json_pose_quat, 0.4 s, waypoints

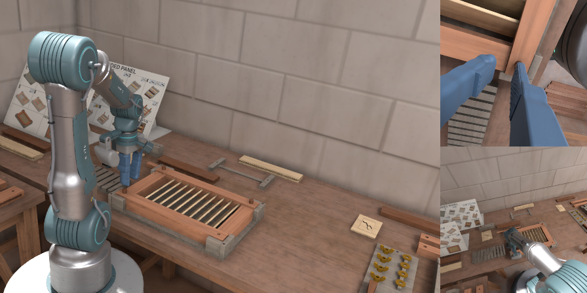R 324 -3 95, 0 0 -100, -94 33 0, 24. Base. Camera -753 -432 761, 90 12 -42, 18 -98 10
{"arm": {"position": [0.324, -0.003, 0.095], "rotation": [0.001, 0.578, -0.816, -0.001], "gripper": 0.024}, "base": [0.000, 0.000, 0.000]}

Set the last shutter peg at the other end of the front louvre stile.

{"arm": {"position": [0.471, 0.048, 0.110], "rotation": [0.000, 0.574, -0.819, -0.001]}}
